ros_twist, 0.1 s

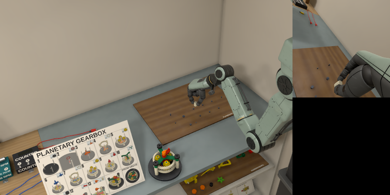R 586 137 132, 5 3 -100, 79 61 6, 2, tips 19 40 149, 21 70 151, 8 53 78, -14 50 70. Base. Camera -620 694 1271, 75 -18 -64, -30 -95 -8

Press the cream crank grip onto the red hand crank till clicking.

twist: {linear: {x: -0.184, y: 0.192, z: 0.017}, angular: {x: 0.00, y: 0.00, z: 0.00}}
gripper: {position: 0.000}
thumb: {thumb_x: 0.000, thumb_y: 0.000, thumb_z: 0.000}
index: {index_x: 0.000, index_y: 0.000, index_z: 0.000}
middle: {middle_x: 0.000, middle_y: 0.000, middle_z: 0.000}
ring: {ring_x: 0.000, ring_y: 0.000, ring_z: 0.000}
cmd_vel: {linear: {x: 0.000, y: 0.000}, angular: {z: 0.00}}
